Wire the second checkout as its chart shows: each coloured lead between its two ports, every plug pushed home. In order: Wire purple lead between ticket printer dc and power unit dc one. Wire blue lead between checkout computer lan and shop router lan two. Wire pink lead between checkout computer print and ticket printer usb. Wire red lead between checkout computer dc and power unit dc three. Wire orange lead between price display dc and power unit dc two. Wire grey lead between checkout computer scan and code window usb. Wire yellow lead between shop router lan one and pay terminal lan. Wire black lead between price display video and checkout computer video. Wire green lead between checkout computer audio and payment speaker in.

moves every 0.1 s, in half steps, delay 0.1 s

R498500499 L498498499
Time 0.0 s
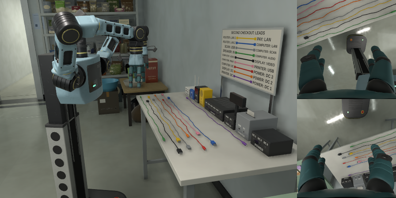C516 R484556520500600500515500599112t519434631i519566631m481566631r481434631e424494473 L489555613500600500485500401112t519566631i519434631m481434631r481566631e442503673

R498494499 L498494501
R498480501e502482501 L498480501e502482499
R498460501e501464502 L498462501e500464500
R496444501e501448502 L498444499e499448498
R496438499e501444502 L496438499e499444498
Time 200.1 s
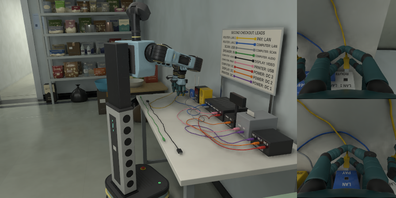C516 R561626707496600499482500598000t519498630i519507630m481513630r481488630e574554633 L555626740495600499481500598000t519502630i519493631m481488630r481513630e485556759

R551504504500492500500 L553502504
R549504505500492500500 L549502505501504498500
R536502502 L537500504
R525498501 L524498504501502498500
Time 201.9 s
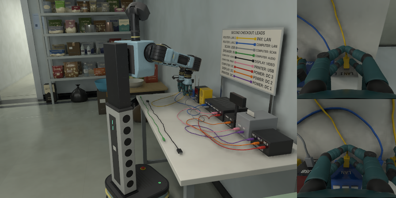C516 R574626710495600499477500597000t519498630i519507630m481513630r481488630e573554636 L568626742495600499484500599000t519501630i519493631m481488630r481513630e497556749

R528500503
hold
hold
hold
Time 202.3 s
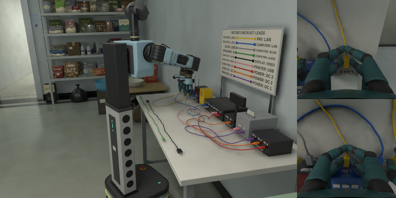C516 R576626710495600498477500597000t519498630i519507630m481513630r481488630e572554637 L570626742495600499484500599000t519501630i519493631m481488630r481513630e499556747

R508500500 L506498498
R497500497 L497498497
R497500497 L495498497
hold
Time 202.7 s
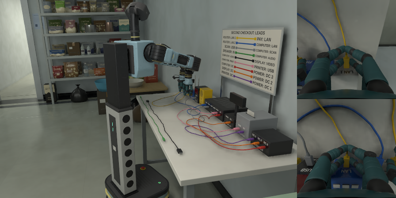C516 R575626710495600499477500597000t519498630i519507630m481513630r481488630e572554636 L569626742495600499484500599000t519501630i519493631m481488630r481513630e498556748

R499498496
hold
hold
R501498498t500527480i500459465m500459469r500540469 Lt500472479i500543463
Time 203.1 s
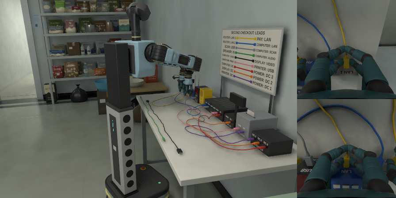C516 R575626710495600499477500597000t519498630i519507630m481513630r481488630e573554635 L569626742496600499484500599000t519501630i519493631m481488630r481513630e497556749

Rt500517488i500469478m500468480r500531480 L501498498t500482488i500532476m500532479r500468480
Rt500495498i500494495m500491495r500508495 L501496498t500505498i500506494m500509495r500491495
R501496498t500479501i500515500m500510501r500490501 Lt500521501i500485499m500490500r500510500
R501494498t500477502i500518501m500513501r500487501 L499494498t500523502i500482501m500487501r500512501
R499490498i500521502m500514501r500486501 L499488498t500521502i500483502m500486501r500513501
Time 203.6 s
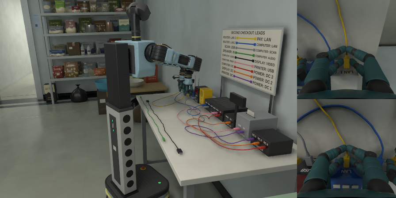C516 R575626710495600499477500597000t519492629i519507629m481514630r481486630e573554635 L569626742496600499484500599000t518508629i519493629m481486630r481515630e497556749

R493476498t500492501i500512501m500508501r500492501e504486501 L491468496t500509501i500490501m500491501r500508501
R486456496t500499500i500504500m500502500r500497500e510476497 L480442495t500502500m500497500r500503500
R473436493 L454420492t500498500
R459424488i500499500r500501500 L430412488r500499500e448466558
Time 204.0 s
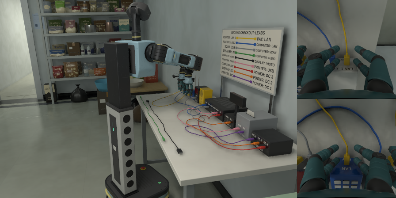C516 R575623709496600499477500597035t519474631i519526631m481526631r481474631e574552635 L569622742496600499484500599034t518526631i519476631m481474631r481526631e495554752

R439428482 L413426485501490502500m500501500
R423436476 L409446486501480502500
R422452457500502500500 L411468487499468502500
R433464438498506501500 L419480492499460502500
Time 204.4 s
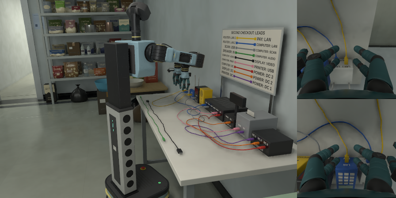C516 R567611707496600500477500597033t519475631i519525631m481525631r481475631e577547632 L557609740497600500480499598033t518525631i519475631m481475631r481525631e485550762

R460480416498514501500 L422490497497454503500
R489492401499522502500e524492414 L425496500499452502500
R510502393499528502500e521494403 L426500504499452502500
R519504391499532502500 L427502508499452502500
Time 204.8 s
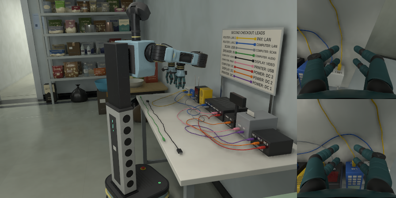C516 R559607696497600500484499599033t519475631i519525631m481525631r481475631e580546622 L544607739497600498457500590033t518525631i519475631m481475631r481525631e474550767

R521506390498532501500 L428504510499452502500
R522506392498532501500 L428506512499452502500
R524508392498532501500 L430506511499454502500
R524506392498532501500 L430506511501454502500
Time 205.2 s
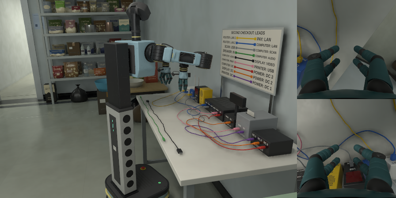C516 R562607678496600501502499600033t519475631i519525631m481525631r481475631e582546603 L532607741498600497434500575033t518525631i519475631m481475631r481525631e462550770

R526506391498534501500 L430506511501454502500
R524506392498534501500 L430506511501454502500
R524506392498532501500 L431506513498452501500
R524508392498532501500 L431504513498452501500
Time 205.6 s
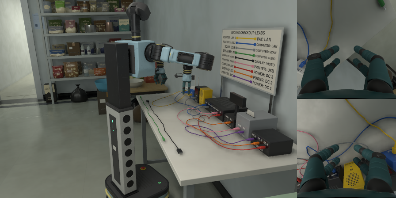C516 R566608660496600502520499598033t519475631i519525631m481525631r481475631e578544584 L521609743498600497416500555033t518525631i519475631m481475631r481525631e450549772

R526506393498532501500 L431504515498452501500
R526506393498532501500 L433504514501454502500
R524506394498532501500 L433506514501454502500
R524506394498532501500 L433506514501454502500
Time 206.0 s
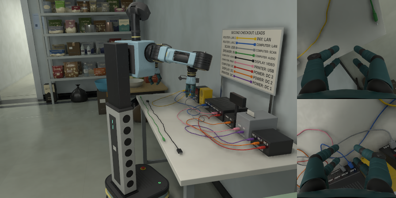C516 R571610643496600502538499592033t519475631i519525631m481525631r481475631e570541566 L510609745499600496405501530033t518525631i519475631m481475631r481525631e438545771

R525506395498532501500 L432506517500454500500
R527504395498532501500 L432504517500454500500
R527504395499532498500 L432506517500454500500
R524504394498532499500 L432504517498454501500
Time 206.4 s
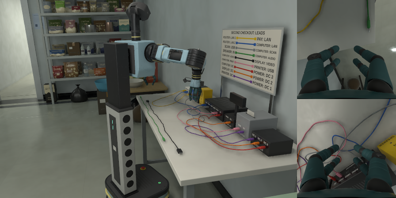C516 R575611625496600503554500584033t519475631i519525631m481525631r481475631e558535553 L499610748500600496400501504033t518525631i519475631m481475631r481525631e426540769

R524506394498532499500e425474454 L433506519499452502500
R527506395498530501500 L433504519501452502500
R527506395500530500500 L433506519501454502500
R527506395500530500500 L433506519500454500500
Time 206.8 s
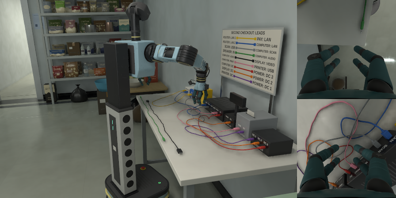C516 R580612608497600503569500572033t519475631i519525631m481525631r481475631e545530545 L488611751501600496403500476033t518525631i519475631m481475631r481525631e415533764

R526504393499532498500 L431506521500454500500
R524504400498530499500 L435504520500456500500e448462456
R517502429498522499500 L452502515500468500500
R508502462
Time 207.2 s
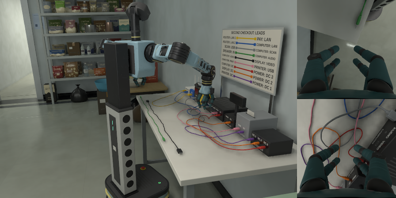C516 R584613590498600504581499559033t519475631i519525631m481525631r481475631e535526541 L476612755502600496413500451033t518525631i519475631m481475631r481525631e406525757

R503500487
hold
hold
R498500501500500500500
